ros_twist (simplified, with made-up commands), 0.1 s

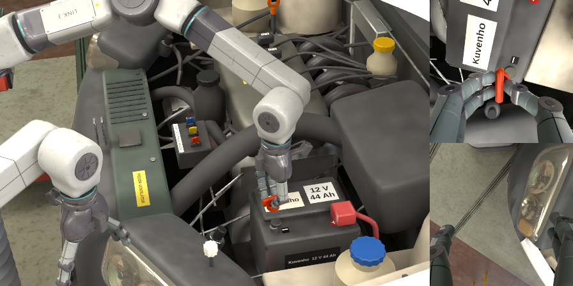R 563 49 927, 0 0 -100, 0 100 0, 126, tips 0 -75 146, 12 74 147, -12 74 147. L 683 459 817, -5 3 -100, 84 -55 -6, 8, tips 0 10 145, 12 -15 147, -12 -14 147. Camera 1260 -512 1851, -47 63 -61, 82 57 -4

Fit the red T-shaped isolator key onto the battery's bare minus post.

right_twist: {linear: {x: 0.000, y: 0.000, z: 0.000}, angular: {x: 0.00, y: 0.00, z: 0.00}}
right_gripper: {position: 0.126}
right_thumb: {thumb_x: 0.000, thumb_y: 0.000, thumb_z: 0.000}
right_index: {index_x: 0.000, index_y: 0.000, index_z: 0.000}
right_middle: {middle_x: 0.000, middle_y: 0.000, middle_z: 0.000}
left_twist: {linear: {x: 0.037, y: -0.020, z: -0.051}, angular: {x: 0.00, y: 0.00, z: 0.00}}
left_gripper: {position: 0.000}
left_thumb: {thumb_x: 0.000, thumb_y: 0.000, thumb_z: 0.000}
left_index: {index_x: 0.000, index_y: 0.000, index_z: 0.000}
left_middle: {middle_x: 0.000, middle_y: 0.000, middle_z: 0.000}
